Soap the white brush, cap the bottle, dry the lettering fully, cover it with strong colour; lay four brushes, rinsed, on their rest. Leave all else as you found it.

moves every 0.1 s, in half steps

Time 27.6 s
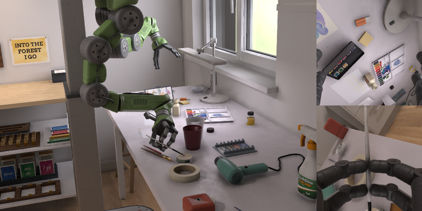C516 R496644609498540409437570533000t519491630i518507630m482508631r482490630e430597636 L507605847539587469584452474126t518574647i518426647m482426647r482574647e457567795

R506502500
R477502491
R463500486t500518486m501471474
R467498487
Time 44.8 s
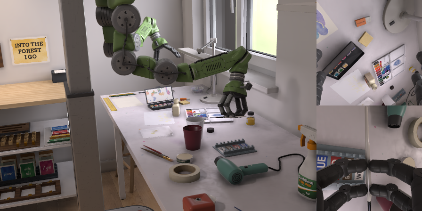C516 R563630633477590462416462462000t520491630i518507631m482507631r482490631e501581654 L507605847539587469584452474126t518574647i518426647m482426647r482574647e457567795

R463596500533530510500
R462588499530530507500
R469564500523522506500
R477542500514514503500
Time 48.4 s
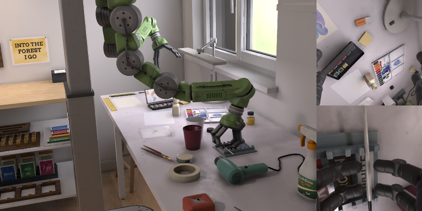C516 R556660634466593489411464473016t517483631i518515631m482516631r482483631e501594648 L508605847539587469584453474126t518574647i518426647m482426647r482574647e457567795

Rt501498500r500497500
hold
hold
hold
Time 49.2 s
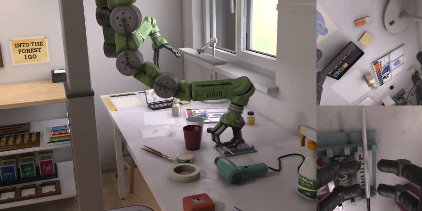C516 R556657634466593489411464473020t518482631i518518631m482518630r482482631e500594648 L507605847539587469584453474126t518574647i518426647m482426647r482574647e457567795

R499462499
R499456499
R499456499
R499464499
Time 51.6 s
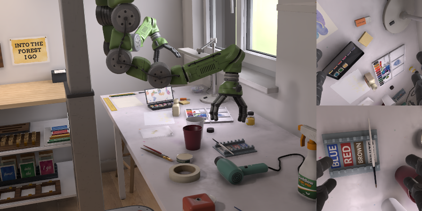C516 R563628642492597477403487478099t518442647i518557647m482559647r482442647e494584652 L507605847539587469584453474126t518574647i518426647m482426647r482574647e457568795

R491436557501494459500t500504500i500488500m500489500r500512500
R474456559510490462500t500505500i500488500m500489500r500512500
R460474559516486468500t500507500i500488500m500489500r500512500
R452488562518482470500t500508500i500488500m500489500r500512500
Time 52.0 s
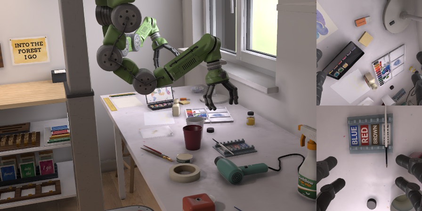C516 R558619656521596484406516470078t518449647i518543647m482546647r482456647e478591654 L507605847539587469584453474126t518574647i518426647m482426647r482574647e457568795

R446498568520478472500t500508500i500489500m500489500r500511500
R440504576518472473500t500508500i500495500m500490500r500505500
R440510585517466475500t500509500i500496500m500495500r500504500
R443514593513462476500t500509500m500496500
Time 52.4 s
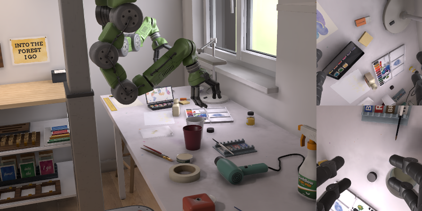C516 R546619675542591503420539454060t518459647i518536647m482536647r482464647e458599649 L507605847539587469584453474126t518574647i518426647m482426647r482574647e457568795

R452520602504458479500t500503500i500494499m500494499r500506499
R460526607496454484500t500514497i500477494m500476494r500524494
R472534607487452490500t500503500i500499500m500499500r500501500
R483540599480454494500t500502500i500505501m500505501r500495501
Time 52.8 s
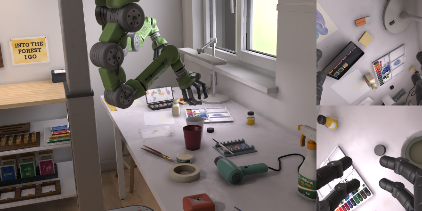C516 R538625698549586513445542428040t518469646i518525645m482524645r482476645e454601643 L507604847539587469584453474126t518574647i518426647m482426647r482574647e457568796

R496544583476462499500
R506546562473472501500
R513548533470486504500
R518548507467500504500
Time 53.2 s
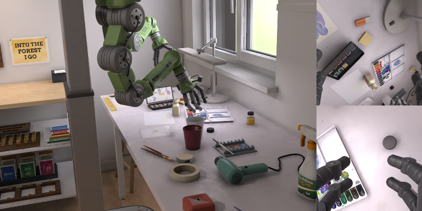C516 R540636709546589501457524413051t518466646i518534646m482534647r482466646e463603650 L507605847539587469584453474126t518574647i518426647m482426647r482574647e457568795

R524546484469512503500
R526544469472518503500
R524540462475520500500
R523534463477522497500
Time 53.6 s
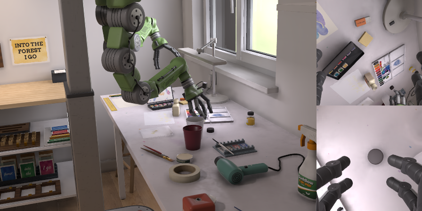C516 R546645702543587476445505417051t518466646i518534647m482534647r482466646e469603657 L507605847539587469584453474126t518574647i518426647m482426647r482574647e457568795

R517524469483518497500
R510516479490510499500
R504506487496504499500
R500500494499502499500
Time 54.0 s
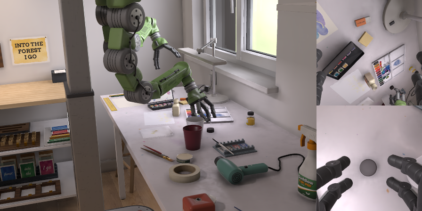C516 R548648698542585467439500421051t518466646i518534647m482534647r482466646e472603660 L507605847539587469584453474126t518574647i518426647m482426647r482574647e457568795

hold
hold
R504506496e503516503
R510514493e506516503
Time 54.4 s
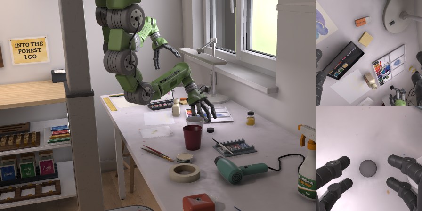C516 R549650698542585467439500421051t518466646i518534647m482534647r482466646e472604660 L507605847539587469584453474126t518574647i518426647m482426647r482574647e457568795

R514522489501500501500
R517526489
R516530487
R514526489
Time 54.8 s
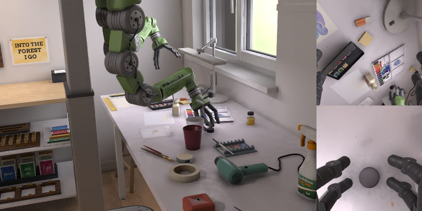C516 R552656696541585467439499421051t518466646i518534647m482534647r482466646e473605660 L507605847539587469584453474126t518574647i518426647m482426647r482574647e457568795

R510518490
R504510493
R500504497
hold
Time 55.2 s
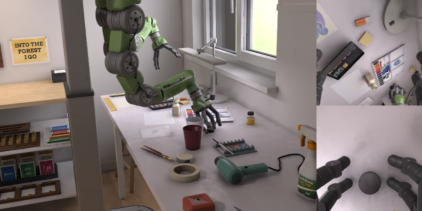C516 R554657695542585468439500421051t518466646i518534647m482534647r482466646e473606660 L507605847539587469584452474126t518574647i518426647m482426647r482574647e457568796

hold
Rt500505500i500495500m500494500r500505500
Rt500511500i500489500m500489500r500511500
Rt500512500i500488500m500488500r500512500
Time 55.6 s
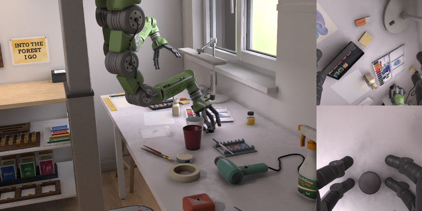C516 R553657695542585468439500421038t518473646i518528647m482529647r482472646e473606660 L507605847539587469584453474126t518574647i518426647m482426647r482574647e457568796

Rt500511500i500489500m500488500r500512500
Rt500504499i500493498m500492498r500506498
Rt500514495i500479492m500477492r500521492
R500502497t500524488i500466481m500461480r500536481
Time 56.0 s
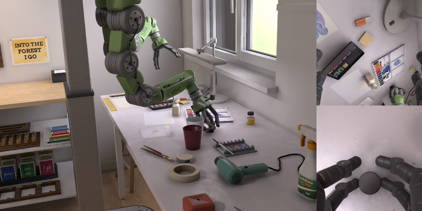C516 R553658695541585467439500421009t518486644i518511643m482523646r482478646e473606660 L507605847539587469584453474126t518574647i518426647m482426647r482574647e457568796

Rt500528484i500462475m500454472r500544473
Rt500516490i500477486m500457475r500542476
Rt500509495i500488494m500465482r500535483
Rt500502499i500497499m500474489r500526489
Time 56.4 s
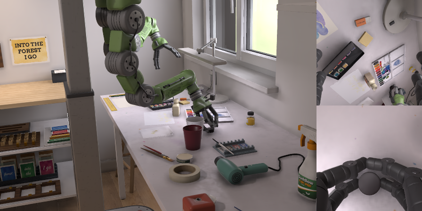C516 R554658695542585468439500421000t518492641i518503638m482521645r482478645e473606660 L507605847539587469584453474126t518574647i518426647m482426647r482574647e457568796

Rt500495501i500505503m500483494r500517494
Rt500489504i500515506m500493499r500507499
Rt500487504i500518507m500497500r500503500
Rt500494502i500508503m500491498r500509498
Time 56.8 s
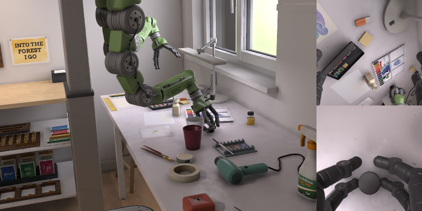C516 R554658695542585468439500421019t518481645i518516645m482523646r482477646e473606660 L507605847539587469584452474126t518574647i518426647m482426647r482574647e457568796

Rt500511496i500485493m500474490r500525490
Rt500526488i500466480m500459478r500541478
Rt500527485i500464476m500454471r500546471
Rt500515491i500480487m500457474r500543475
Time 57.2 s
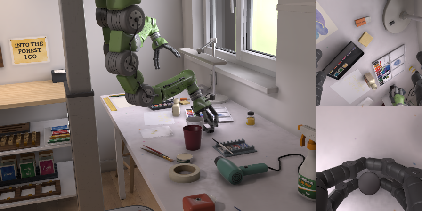C516 R554658695542585468439500421000t518492640i518502638m482521646r482478646e473606660 L507605847539587469584453474126t518574647i518426647m482426647r482574647e457568796

R496494501t500508495i500489494m500465482r500535482
R492484503t500501499i500498500m500474489r500527489
R486472508t500495502i500507504m500483494r500518494
R482462513t500489504i500516506m500493498r500508498
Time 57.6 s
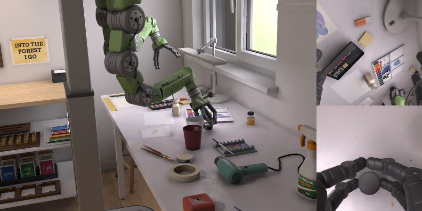C516 R551654696542585468439500421000t518489642i518505640m482522646r482478646e473605660 L507605847539587469584453474126t518574647i518426647m482426647r482574647e457568796

R482456513500500497500t500487504i500519506m500497499r500503499
R482456513501500496500t500496501i500505502m500487496r500512496
R484456510500500494500t501513494i500483492m500472488r500528488
R490456507500500492500t501527486i500464478m500457475r500543475
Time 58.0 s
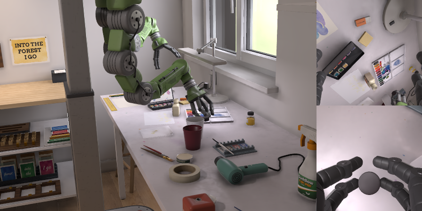C516 R548644699545583468439503421002t518489641i518507640m482522646r482478646e472604660 L507605847539587469584453474126t518574647i518426647m482426647r482574647e457568796

R494458500503500489500t500525486i500466477m500455472r500546472
R497460494501500487500t500515492i500480487m500457474r500544474
R497456480499500487500t500508496i500489495m500464482r500536482
R497454466497498489500t500501499i500497499m500472488r500528488
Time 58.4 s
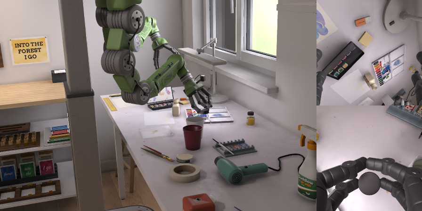C516 R548634697553579469440509420000t519492640i518503638m482521645r482478646e469603658 L507605847539587469584453474126t518574647i518426647m482426647r482574647e457568796

R494450449494496492500t500495502i500506503m500481493r500519493
R492446435490496496500t500489504i500514506m500491498r500509498
R489444421490496499500t500486505i500519507m500497500r500503500
R490442411489494500500t500498501i500503502m500484495r500516495
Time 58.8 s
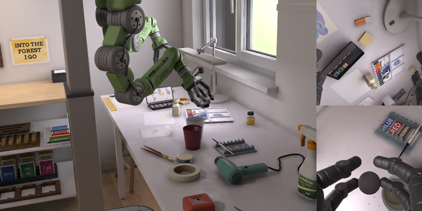C516 R546622682556576467444506418020t519480644i518516644m482523646r482477647e463601650 L507605847539587469584452474126t518574647i518426647m482426647r482574647e457568796

R489440404490496499500t500516493i500479489m500467484r500533484
R490438402494500497500t500530484i500462475m500454471r500547471
R493440405499502493500t500524486i500469478r500546471
R494446415503502489500t500513492i500482488m500458475r500543475
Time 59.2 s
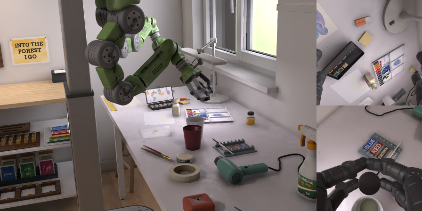C516 R544609662559573466445506417000t519492639i518502637m482521645r482478646e453598643 L507605847539587469584452474126t518574647i518426647m482426647r482574647e457568796

R496458436504504490500t500507496i500490495m500465482r500535482
R499472456504504493500t500501500i500499500m500474489r500527489
R501486476503502494500t500494503i500507504m500483494r500518494
Rt500488505i500516507m500493499r500508498
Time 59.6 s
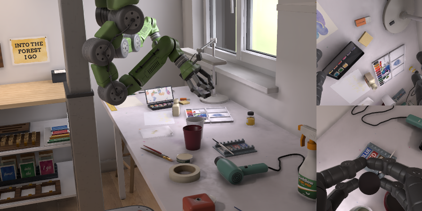C516 R544604654562571467444511418000t519489641i518505640m482522646r482478646e447597642 L507605847539587469584452474126t518574647i518426647m482426647r482574647e457568796

Rt500486505i500519507m500498500r500503499
R497500497t500498500i500503501m500485495r500515495
Rt500516492i500479489m500468485r500532485
R499502499t500530483i500461474m500454471r500546471 L497500497
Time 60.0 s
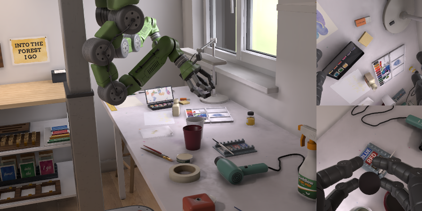C516 R544604654562571467444511418000t519490640i518505639m482522646r482478646e447597641 L507605847539587469584453474126t518574647i518426647m482426647r482574647e457568796

R499512499t500524487i500468479e501514501 L497510497e500512500
R500528497t500514492i500480487m500456473r500544473e501530501 L500526497e500530500
R500542497t500507496i500489494m500463481r500536481e500540500 L500542497e500542500
R499550499t500501500i500497500m500472488r500528488e497542497 L499548499e500546500
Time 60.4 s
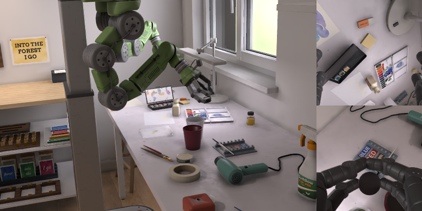C516 R544611654562571467444511418000t519492639i518503637m482521645r482479645e447603641 L507612847539587469584453474126t518574647i518426647m482426647r482574647e457574796

R497550497t500495502i500506503m500481493r500519493e497544497 L499548499e500548500
R499542496t500489504i500514506m500490497r500509497e500544500 L499540499e500546500
R499530496t500485505i500520507m500497500r500502500e506542503 L500528497e500536500
R499514499t500497502i500505503m500486496r500514496e506526503 L499512496e500520500
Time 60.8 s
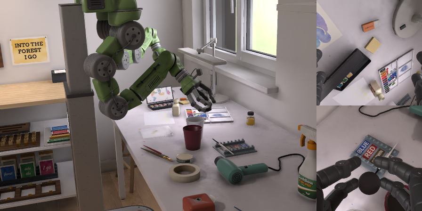C516 R544619654562571467444511418021t519480644i518517644m482523646r482477646e447612641 L508620847539587469584452474126t518574647i518426647m482426647r482574647e457584796

Rt500515493i500480489m500468485r500533485 Le501506501
Rt500530484i500461474m500454471r500547471
Rt500524486i500467477
Rt500513493i500482489m500457475r500543475 L499498499
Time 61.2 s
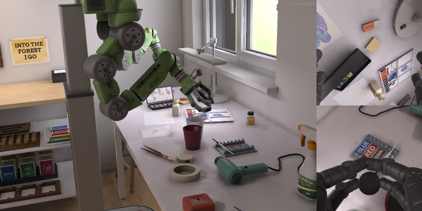C516 R544619654562571467444511418000t519492639i518502636m482521645r482479646e447613642 L507620847539587469584453474126t518574647i518426647m482426647r482574647e457584796

Rt500507497i500491496m500465482r500535482
Rt499500500i500499501m500473489r500527489
R499500496t500494503i500507504m500482494r500518494 B499499501
Rt500488504i500516507m500492498r500508498 B498498502
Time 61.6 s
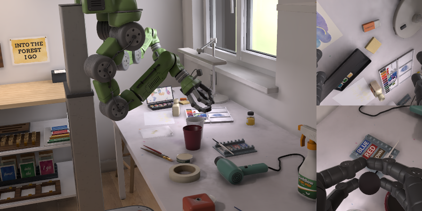C516 R544619654562571467444511418001t519489641i518505640m482522646r482478646e447613641 L507620847539587469584453475126t518574647i518426647m482426647r482574647e457584796

Rt500486505i500519507m500497500r500503499 B497497504
Rt499500500i500501500m500483494r500517494 B496497505
Rt500518492i500477487m500466483r500535483 B494496506
Rt500530484i500461474m500454471r500546471 B493495507
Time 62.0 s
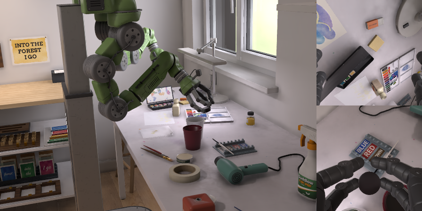C516 R543619654563571468445511417000t518491640i518504638m482521646r482478646e446613640 L503620846540587470585453476126t518574647i518426647m482426647r482574647e454584794

Rt500523487i500470480 B493494507
Rt500513493i500482490m500457475r500543475 B493494508
Rt500507497i500491496m500465483r500535483 B493494508
Rt500501500i500499501m500473489r500527489 B492493509
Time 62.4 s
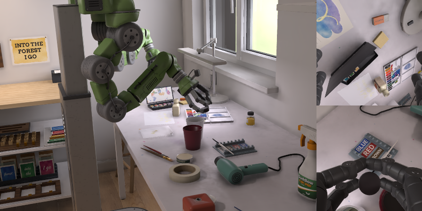C516 R542619653564571469447511416000t518492640i518502638m482521645r482479645e445613637 L497620844541587471585453478126t518574647i518426647m482426647r482574647e449584791

Rt500494502i500507504m500482494r500518494 B492493509
Rt500488504i500516506m500492498r500508498 B492494509
Rt500486505i500519507m500497500r500503500 B493494508
Rt500499500i500502500m500483494r500516494 B493494508
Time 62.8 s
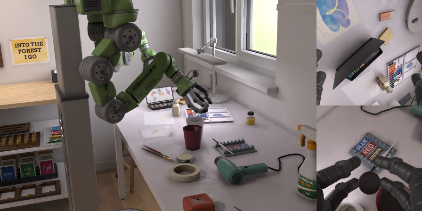C516 R540619652565571471450511414022t518479645i518517644m482523646r482477646e444613633 L490620842542587472586452480126t518574647i518426647m482426647r482574647e444584788

Rt500517492i500478488m500466484r500533484 B494495507
Rt500530483i500461474m500454471r500546471 B495495506
Rt500523488i500469480 B496496505
Rt500513493i500482489m500457474r500543475 B496497504
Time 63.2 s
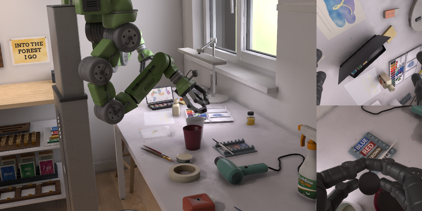C516 R540619652565571472451511413000t518492639i518502637m482521645r482478645e444613631 L486620840542587473586453482126t518574647i518426647m482426647r482574647e441584786

Rt500507497i500490496m500465482r500536482
Rt500501500i500498501m500473489r500527489 B499499501
Rt500494502i500507504m500482494r500518494
Rt500488504i500516506m500492498r500508498 B499499502
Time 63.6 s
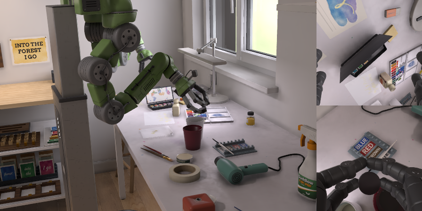C516 R539619652565571472451511413000t518489641i518505640m482522646r482478646e444613630 L485620840542587473586452482126t518574647i518426647m482426647r482574647e440584785

Rt500486505i500520507m500498500r500503500 B498498503
Rt500501500i500500499m500482493r500519493 B496497504
Rt500518492i500476487m500465483r500536483 B495496504
Rt500530484i500461474m500454471r500546471 B494496505
